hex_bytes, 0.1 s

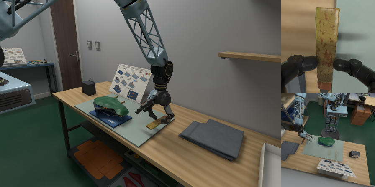R 111 407 670, 2 100 -4, -74 4 67, 25, tips 0 -30 160, 30 127 155, 0 19 158, -30 121 161. Base. Camera 514, 1 36 93, 100 -4 0

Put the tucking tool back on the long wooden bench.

7F57AE8817C08047A6EE9800800800800800800800800800800800800800800800
